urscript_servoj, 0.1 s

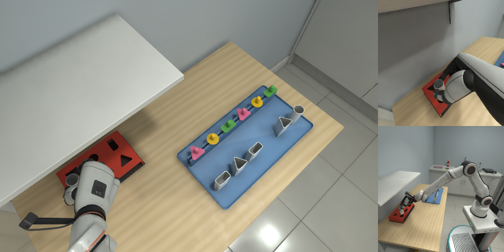R joints 1 33 97 98 -28 -6, 847 -81 160, 66 20 -72, 27 -96 -2, 18, tips 21 37 177, 21 91 178, 9 62 97, -14 58 87, -31 57 79. Torso joints 504. Base. Camera 464 -120 839, 26 -37 -89, -84 -55 -2
servoj([0.0138, 0.5716, 1.6937, 1.7123, -0.4890, -0.0988])
rq_move(222)
set_thumb([0.021, 0.037, 0.177])
set_index([0.021, 0.091, 0.178])
set_middle([0.009, 0.062, 0.097])
set_ring([-0.014, 0.058, 0.087])
set_little([-0.031, 0.057, 0.079])
set_torso([0.504])
set_base([0.000, 0.000, 0.0000])

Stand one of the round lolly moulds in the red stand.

servoj([0.0168, 0.5999, 1.6902, 1.6260, -0.4683, -0.0301])
rq_move(249)
set_thumb([0.021, 0.042, 0.176])
set_index([0.022, 0.087, 0.177])
set_middle([0.009, 0.062, 0.098])
set_ring([-0.014, 0.057, 0.087])
set_little([-0.030, 0.057, 0.079])
